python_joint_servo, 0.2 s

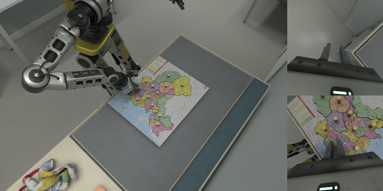R joints 59 92 -94 136 -124 31 12, 325 -253 40, 42 39 -82, 68 -73 1, 12. L joints -7 52 12 139 -143 96 45, 379 361 124, 55 18 -82, 31 -95 0, 30. Torso joints 409. Base. Camera 564 -756 917, -19 47 -86, 93 36 -1
right.servo_j([1.031, 1.609, -1.642, 2.380, -2.165, 0.544, 0.210])
right.gripper.move(0.012)
left.servo_j([-0.117, 0.904, 0.203, 2.425, -2.497, 1.678, 0.789])
left.gripper.move(0.030)
torso.move(0.409)
base.move(0.000, 0.000, 0.000)

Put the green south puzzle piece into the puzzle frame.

right.servo_j([1.029, 1.611, -1.642, 2.381, -2.169, 0.540, 0.212])
right.gripper.move(0.000)
